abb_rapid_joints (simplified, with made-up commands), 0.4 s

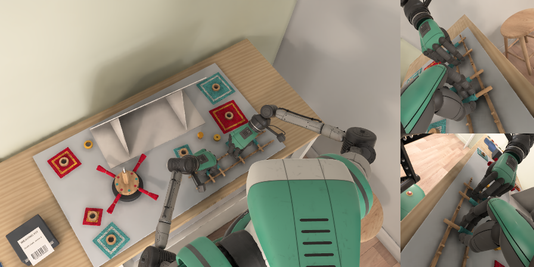R joints 24 59 -45 91 106 -62 -85, 377 -237 828, -1 11 -99, 0 99 11, 8, tips 15 36 125, 24 58 126, 6 59 125, -9 41 63, -21 39 56. L joints 27 13 -50 86 58 -63 -49, 379 -95 828, 0 -12 -99, -1 99 -12, 8, tips 15 -33 124, 24 -56 126, 6 -56 125, -10 -40 64, -21 -39 58. Torso joints 348. Base. Camera -45 374 2261, 35 -33 -88, -57 -82 8
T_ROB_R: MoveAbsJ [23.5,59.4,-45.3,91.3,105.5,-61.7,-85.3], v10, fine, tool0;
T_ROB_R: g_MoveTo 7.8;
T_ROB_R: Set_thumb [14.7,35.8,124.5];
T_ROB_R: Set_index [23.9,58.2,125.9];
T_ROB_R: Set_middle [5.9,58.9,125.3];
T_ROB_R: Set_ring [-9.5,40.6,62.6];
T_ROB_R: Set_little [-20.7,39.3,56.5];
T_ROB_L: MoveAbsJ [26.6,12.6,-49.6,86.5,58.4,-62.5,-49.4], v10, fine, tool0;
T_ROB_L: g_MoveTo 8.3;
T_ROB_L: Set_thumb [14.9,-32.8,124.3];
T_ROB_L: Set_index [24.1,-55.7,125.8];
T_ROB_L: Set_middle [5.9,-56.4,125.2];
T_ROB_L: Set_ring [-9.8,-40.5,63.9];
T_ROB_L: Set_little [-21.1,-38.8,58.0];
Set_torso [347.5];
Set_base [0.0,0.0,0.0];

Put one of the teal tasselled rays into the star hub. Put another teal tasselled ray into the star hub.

T_ROB_R: MoveAbsJ [24.1,62.8,-43.6,96.9,106.1,-62.0,-80.1], v100, fine, tool0;
T_ROB_R: g_MoveTo 0.0;
T_ROB_R: Set_thumb [16.9,54.4,118.0];
T_ROB_R: Set_index [22.0,47.2,121.8];
T_ROB_R: Set_middle [5.5,50.8,122.1];
T_ROB_R: Set_ring [-9.6,40.6,57.9];
T_ROB_R: Set_little [-20.7,39.9,53.2];
T_ROB_L: MoveAbsJ [27.4,15.5,-47.8,95.3,57.7,-67.1,-42.5], v150, fine, tool0;
T_ROB_L: g_MoveTo 0.0;
T_ROB_L: Set_thumb [16.9,-50.8,118.3];
T_ROB_L: Set_index [22.1,-44.7,121.8];
T_ROB_L: Set_middle [5.3,-48.5,121.5];
T_ROB_L: Set_ring [-9.7,-40.4,60.0];
T_ROB_L: Set_little [-20.1,-39.8,55.0];
Set_base [0.1,0.0,0.0];
